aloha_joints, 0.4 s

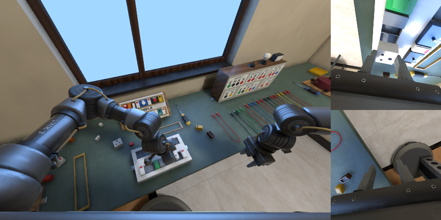R joints 95 63 -121 132 -68 -16 59, 342 -386 121, 0 0 -100, -99 -11 0, 50. L joints 78 7 -107 118 -58 -34 122, 371 -37 95, 15 -38 -91, 93 37 0, 43. Torso joints 790. Base. Head 0 48. Camera 129 0 704, 67 0 -74, 0 -100 0
[1.353, 0.128, -1.870, 2.054, -1.004, -0.599, 2.130, 0.39, 1.655, 1.108, -2.112, 2.305, -1.190, -0.276, 1.024, 0.45, 0.790, 0.000, 0.000, 0.000, 0.001, 0.837]

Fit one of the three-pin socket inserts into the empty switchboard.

[1.318, 0.137, -1.883, 2.029, -0.976, -0.619, 2.080, 0.30, 1.655, 1.107, -2.111, 2.305, -1.191, -0.276, 1.025, 0.45, 0.790, 0.000, 0.000, 0.000, 0.000, 0.837]
